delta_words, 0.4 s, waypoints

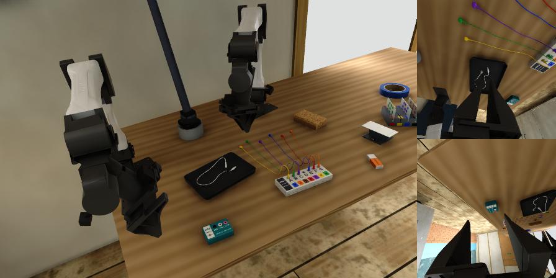R -169 485 440, 58 80 15, -26 1 96, 70. L 70 475 786, -21 97 -13, 54 0 -84, 15. Camera 603, -5 54 84, 99 10 0

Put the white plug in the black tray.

done
